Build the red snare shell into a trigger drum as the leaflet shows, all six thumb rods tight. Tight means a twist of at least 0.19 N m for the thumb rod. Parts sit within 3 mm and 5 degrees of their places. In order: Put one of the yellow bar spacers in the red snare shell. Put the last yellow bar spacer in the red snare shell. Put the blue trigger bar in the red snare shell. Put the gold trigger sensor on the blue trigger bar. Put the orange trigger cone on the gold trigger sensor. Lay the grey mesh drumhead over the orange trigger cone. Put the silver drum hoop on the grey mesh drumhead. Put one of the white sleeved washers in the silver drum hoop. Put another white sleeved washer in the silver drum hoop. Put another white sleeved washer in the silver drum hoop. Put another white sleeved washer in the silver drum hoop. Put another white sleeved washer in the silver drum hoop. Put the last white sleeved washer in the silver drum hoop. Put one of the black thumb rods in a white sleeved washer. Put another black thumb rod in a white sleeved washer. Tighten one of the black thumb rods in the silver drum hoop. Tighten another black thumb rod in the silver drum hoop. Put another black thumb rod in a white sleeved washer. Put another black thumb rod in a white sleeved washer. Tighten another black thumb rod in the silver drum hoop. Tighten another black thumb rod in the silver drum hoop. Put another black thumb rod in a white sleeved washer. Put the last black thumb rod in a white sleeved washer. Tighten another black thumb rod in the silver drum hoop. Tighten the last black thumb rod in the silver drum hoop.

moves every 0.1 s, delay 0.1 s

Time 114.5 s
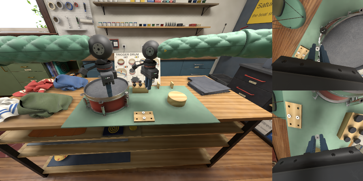C533 R516575374500600500457501591015e634509330 L465568347500600500461500592014e342519319 E501532

R459488533501496500500e454498526 L446499516501494500500e467519464
R460488532501496500500e454500524 L446498515500495501500e471519467
R462490532500496501500e454503523 L446499515500495501500e474520468
R465493529500496501500 L450500515500495501500e479519472
R472497524 L458501513500495501500e482516476
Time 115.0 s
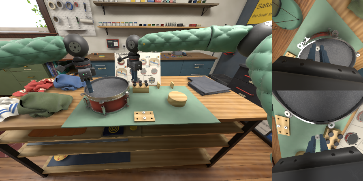C533 R496569392501600500451501587015e612506342 L437568355501600500453500588014e325528300 E501532

R480501517501498500500 L468503509e488512483
R491503508 L482503505501498501500
R498504502 L491503502
R501503500 L497502500
R501502499 L499502499
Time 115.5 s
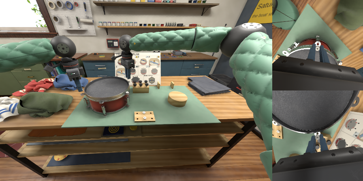C533 R486570400500600500448500585015e602508347 L422570360500600500448500585014e319533290 E501532

R500501499
hold
hold
hold
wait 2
R502498499 L502498499
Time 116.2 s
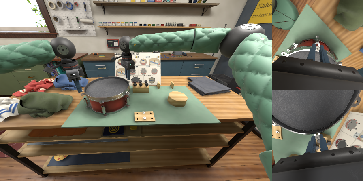C533 R486571400500600500448500586015e601508347 L421571360500600500448500585014e319534290 E501532

R503498498 L504498499
R503498498
hold
hold
R501499499
hold
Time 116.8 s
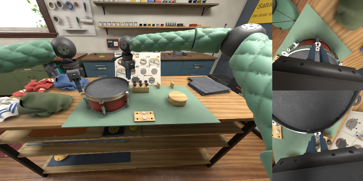C533 R487571400500600500448500586015e602508347 L422571360500600500448500585014e319534290 E501532

hold
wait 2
R501503499 L500503499
R501508499 L500507500
R501510499 L500509500
R501507499 L501507499
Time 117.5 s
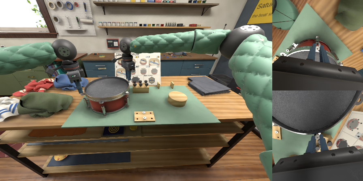C533 R487574400500600500448500586015e602509347 L422574361500600500448500585014e319535290 E501532

R501503499 L501503498
hold
L501498499
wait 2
R501499499 L501500499
R501500499 L501501499
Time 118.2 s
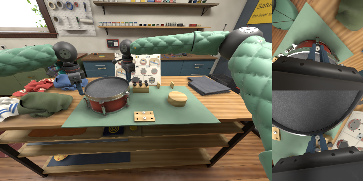C533 R487576400500600500448500586015e602510348 L422575361500600500448500585014e319536290 E501532

R501501499 L501501499
R501502499 L501501499
L501501499
hold
hold
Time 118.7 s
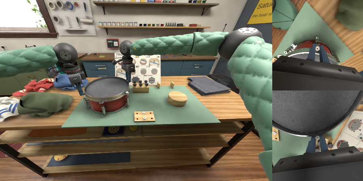C533 R487577400500600500448500586015e602511348 L422577361500600500448500585014e318536290 E501532

R501499499500500500511 L501499499500500500512
hold
hold
L501498499
R501497498
R501490498
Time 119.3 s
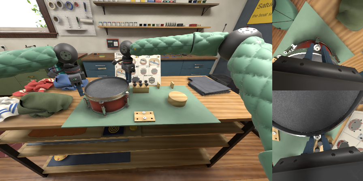C533 R487577400500600500448500586026e602511348 L422577361500600500448500585026e318536290 E501532

R502483497
R505481490500497500503
R510483479500494501500 L501497499500500500503
R517489466500491501500e520496491 L501491499
R521494455500488500500 L503484498
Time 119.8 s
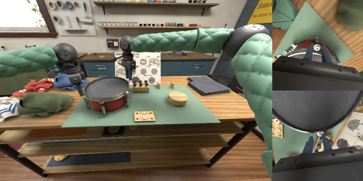C533 R489570396500600500445500583029e606508346 L422577361500600500448500585026e319536290 E501532

R523499451500487500500 L509481496500497500500
R523506450500486500500 L518481493500494500500
R522516453500487500500e526511492 L531483489500490500500e514484520
R520525456499488500500e522513494 L542486485500487500500e519480526
R519531458499489500500e520517496 L547488483500484500500e522479529
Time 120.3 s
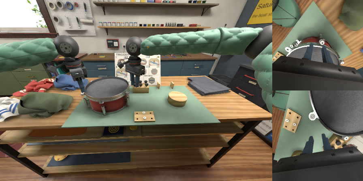C533 R499573372500600501427499569029e621509339 L429569358500600500441500581029e322531295 E501532

R519533461499489500500e518519497 L547490483500484500500e524480530
R518533463500490500500 L547491483500484500500e526480531
R516532464500490500500 L548491482500484500500e528478531
R513524472500492500500 L544492483500486500500e528479528
R510518478499494500500 L540493485499487499500e527481525
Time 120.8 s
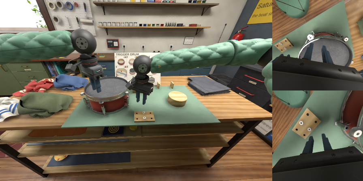C533 R508589352500600501415499553029e631516335 L452564350500600501421499561029e334519309 E501532

R506511487499497500500 L528494489500490499500
R503506493 L518495493500494500500
R501503495500499500500 L508497496500497500500
R501501497 L503498498
hold
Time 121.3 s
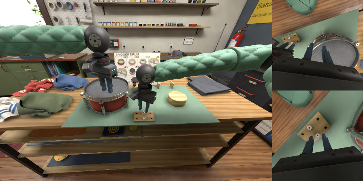C533 R510596346500600500412500548029e634519335 L465562345500600500412500548029e343511316 E501532

L501499499
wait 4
R500499499
L500499499
R500499499
hold
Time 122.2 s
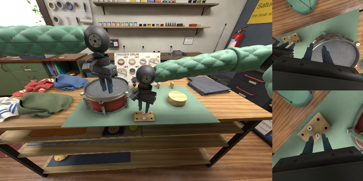C533 R510596346500600500412500548029e634519335 L465562345500600500412500548029e343511316 E501532

hold
hold
R500504499
R500509498
R501511498
R501509499
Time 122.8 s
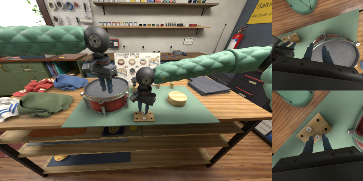C533 R510599345500600500412500548029e633521335 L465562345500600500412500548029e343512316 E501532

R501505499
hold
hold
R501498499500500500471
hold
hold
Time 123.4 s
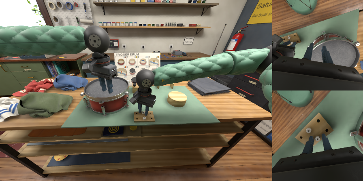C533 R510601345500600500412500548029e633522336 L465562345500600500412500548029e343511316 E501532

hold
hold
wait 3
R501492499
R503484499 L502499498
R512479497500498500500 L508503497500499500500
